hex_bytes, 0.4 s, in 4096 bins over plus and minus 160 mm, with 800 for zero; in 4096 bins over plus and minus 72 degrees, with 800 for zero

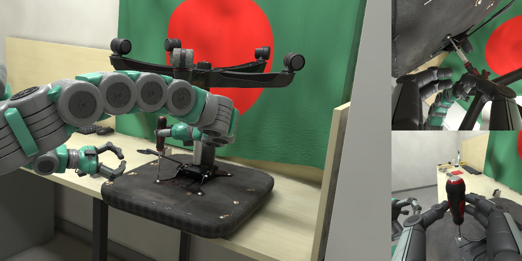R -81 348 1323, -66 25 70, 73 2 68, 25, tips 0 -21 144, 12 22 146, -12 21 146. L -193 435 1261, 89 13 44, -27 -63 73, 12, tips 0 15 129, 12 -14 130, -12 -14 130. Camera 591, 2 25 97, 100 -7 0

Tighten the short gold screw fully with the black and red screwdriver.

7EC8057F2800800800EB0800800800800800800800800800800800800800800800E6B800800800800800800800800800
